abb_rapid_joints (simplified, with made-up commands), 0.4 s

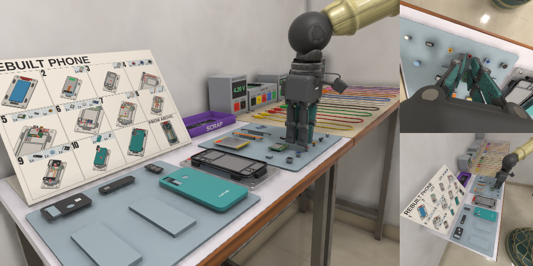R joints 153 46 29 117 -60 -66 45, 640 -298 921, 6 0 -100, 3 100 0, 15. Torso joints 442. Camera 370 319 1140, 67 -69 -29, -73 -68 -7
MoveAbsJ [152.6,46.1,29.5,117.4,-60.0,-66.3,45.5], v10, fine, tool0;
g_MoveTo 15.0;
Set_torso [441.5];

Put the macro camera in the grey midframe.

MoveAbsJ [152.3,45.9,29.3,117.5,-60.2,-65.9,45.7], v10, fine, tool0;
